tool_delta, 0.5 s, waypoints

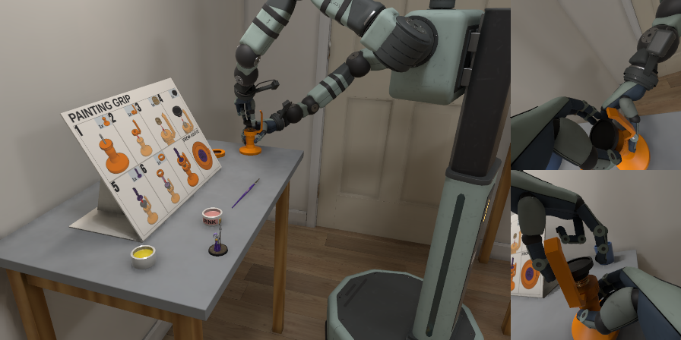R -14 416 1222, -34 42 -84, -93 -3 36, 24, tips 14 21 104, 18 58 105, 4 57 105, -9 56 102. L -17 352 1221, 16 99 5, 32 -1 -95, 52, tips 13 -6 104, 20 -70 105, 6 -71 106, -9 -34 51. Base. Camera 1258, 0 40 92, 100 0 0

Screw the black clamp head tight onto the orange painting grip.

R491497504501500504485t499522492i499487496m500494498r499497500 L501500501512500428499t500499500i500500500m500500500r500500503 B500501501
